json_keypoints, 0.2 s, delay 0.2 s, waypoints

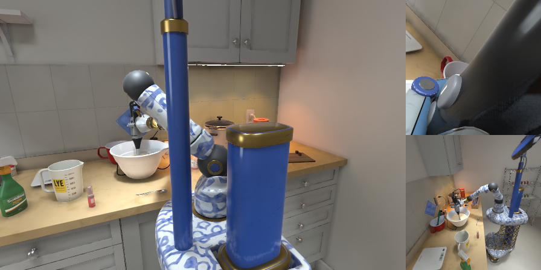R 637 203 265, 82 55 -14, 55 -83 1, 4, tips 0 -3 142, 12 12 142, -6 7 137. Base. Camera -542 294 497, 89 -38 -25, -39 -92 -1
{"arm": {"points": [538.0, 136.9, 281.6, 630.4, 212.6, 264.9, 643.6, 192.8, 265.0], "thumb": [0.0, -3.5, 142.2], "index": [12.2, 12.4, 141.7], "middle": [-5.6, 6.7, 137.0]}, "base": [0.0, 0.0, 0.000]}

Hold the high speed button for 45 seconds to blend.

{"arm": {"points": [536.3, 140.2, 282.0, 629.6, 214.5, 265.9, 640.7, 197.9, 266.0], "thumb": [0.0, 9.3, 136.2], "index": [7.4, 4.4, 138.6], "middle": [1.9, -2.8, 129.8]}, "base": [0.0, 0.1, 0.000]}
